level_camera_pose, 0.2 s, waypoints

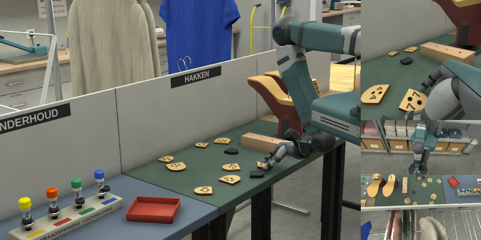R 266 621 1575, -76 64 8, 10 0 99, 27, tips 15 16 124, 15 73 126, 6 44 69. Base. Camera 1440, -1 28 96, 100 4 0
R566655644424564508510500599027t500500500i500500500m500500500 B500500500

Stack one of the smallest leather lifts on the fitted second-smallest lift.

R566653644415552513515500599038t500495500i500510500m500500504
